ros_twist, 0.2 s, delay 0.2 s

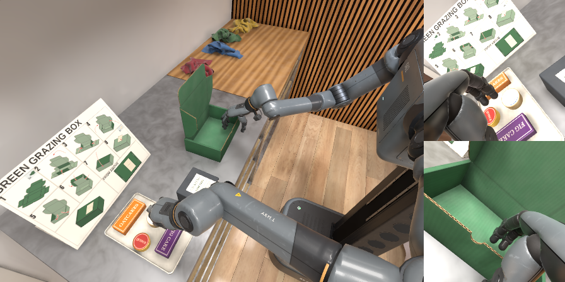R 589 -14 855, 0 0 -100, 99 11 1, 62, tips 17 7 123, 27 85 125, 6 84 125, -16 83 121. L 568 491 942, 0 0 -100, -100 0 0, 75, tips 17 -1 124, 28 -92 125, 6 -92 125, -13 -41 67. Base. Camera 356 658 1555, 30 -59 -75, -89 -45 -1

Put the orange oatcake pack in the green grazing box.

right_twist: {linear: {x: 0.001, y: 0.001, z: 0.015}, angular: {x: 0.00, y: 0.00, z: 0.00}}
right_gripper: {position: 0.062}
right_thumb: {thumb_x: 0.000, thumb_y: 0.000, thumb_z: 0.000}
right_index: {index_x: 0.000, index_y: 0.000, index_z: 0.000}
right_middle: {middle_x: 0.000, middle_y: 0.000, middle_z: 0.000}
right_ring: {ring_x: 0.000, ring_y: 0.000, ring_z: 0.000}
left_twist: {linear: {x: 0.000, y: 0.000, z: 0.000}, angular: {x: 0.00, y: 0.00, z: 0.00}}
left_gripper: {position: 0.075}
left_thumb: {thumb_x: 0.000, thumb_y: 0.000, thumb_z: 0.000}
left_index: {index_x: 0.000, index_y: 0.000, index_z: 0.000}
left_middle: {middle_x: 0.000, middle_y: 0.000, middle_z: 0.000}
left_ring: {ring_x: 0.000, ring_y: 0.000, ring_z: 0.000}
cmd_vel: {linear: {x: 0.000, y: 0.000}, angular: {z: 0.00}}
